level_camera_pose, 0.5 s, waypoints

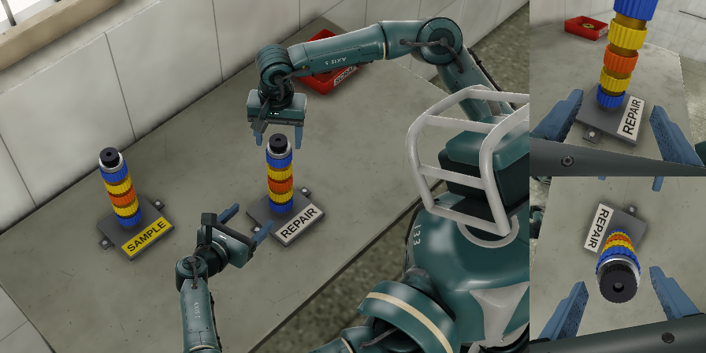R -21 1123 973, 1 100 0, -99 1 16, 70. L -84 1251 870, 52 26 81, 84 -1 -54, 76. Base. Camera 1375, -3 79 62, 100 4 0
R495781493501600500401501516070 L479813467552526581584499446076 B500500500

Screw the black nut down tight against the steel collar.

R496773494501600500401501516070 L479813468
